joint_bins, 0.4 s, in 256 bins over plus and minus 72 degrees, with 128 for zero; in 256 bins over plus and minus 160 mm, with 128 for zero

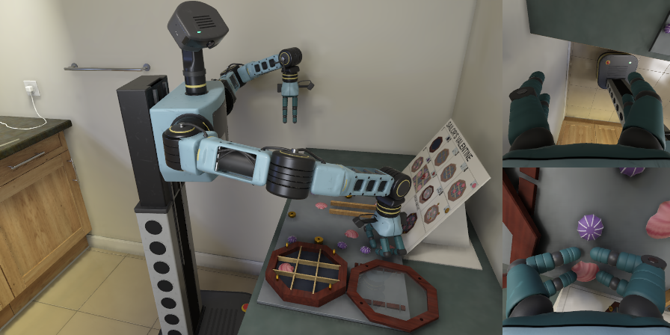R joints 88 27 -110 64 -82 71 110, 579 -194 2, 0 0 -100, -26 97 0, 10, tips 19 -14 108, 19 12 107, -19 21 108, -19 -21 108. L joints 115 94 -92 130 -76 109 -52, 322 360 221, 0 0 -100, 0 -100 0, 112, tips 19 66 131, 19 -66 131, -19 -66 131, -19 66 131. Torso joints 686. Base. Camera 330 -999 662, -11 89 -44, 99 11 -4

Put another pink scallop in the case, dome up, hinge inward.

133 133 129 137 128 132 130 37 128 125 129 128 131 130 128 125 130 128 131 130 128 128 128 128 128 128 128 255 128 128 128 128 128 128 128 128 128 128 128 128 128 128 128 128
